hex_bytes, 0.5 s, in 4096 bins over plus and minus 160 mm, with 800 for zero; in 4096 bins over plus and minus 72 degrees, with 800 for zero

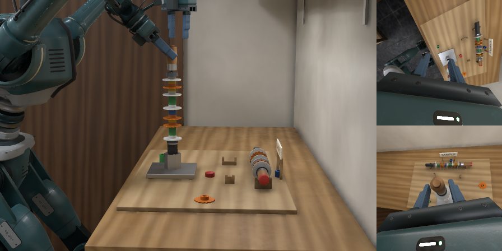R -51 87 1639, 69 71 13, 18 0 -98, 45. L -31 34 1839, -1 100 2, 78 2 -63, 46. Base. Camera 453, 0 18 98, 100 0 0

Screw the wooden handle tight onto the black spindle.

4E99118318BF7FD7429805269EC7FD7FC80A65D95E800800800
